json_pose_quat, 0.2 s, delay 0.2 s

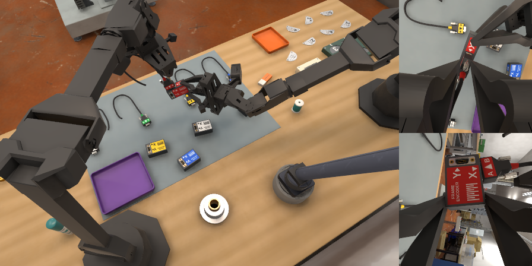R 367 130 137, 86 48 -15, 5 21 98, 39. L 382 173 203, 2 -20 -98, -100 -8 0, 13. Camera -88 302 678, 47 -21 -86, -48 -88 -5
{"right": {"position": [0.367, 0.130, 0.137], "rotation": [0.372, 0.331, 0.682, 0.536], "gripper": 0.039}, "left": {"position": [0.382, 0.173, 0.203], "rotation": [0.067, 0.731, -0.675, 0.075], "gripper": 0.013}}

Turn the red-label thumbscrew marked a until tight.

{"right": {"position": [0.367, 0.131, 0.138], "gripper": 0.029}, "left": {"position": [0.381, 0.173, 0.202], "rotation": [0.069, 0.741, -0.664, 0.075], "gripper": 0.016}}
